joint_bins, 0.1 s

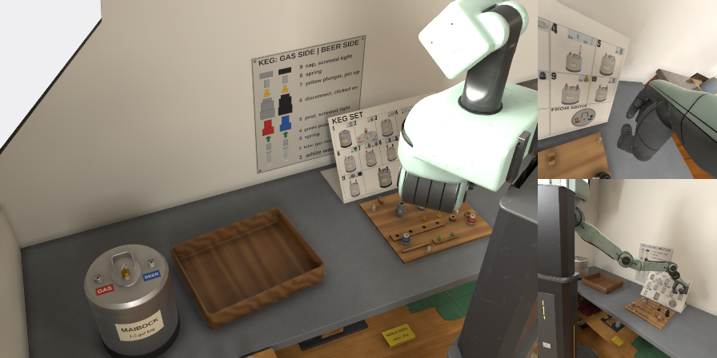R joints 73 51 41 -1 -55 2, 331 -764 939, 0 0 -100, 27 -96 0, 5, tips 22 39 128, 24 73 131, 8 53 90, -13 49 80. Torso joints 707. Base. Camera -234 819 2115, 51 -58 -64, -76 -64 -3

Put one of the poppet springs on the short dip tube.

128 128 129 128 127 128 10 128 128 128 128 128 128 128 128 128 128 128 128 120 128 128 128
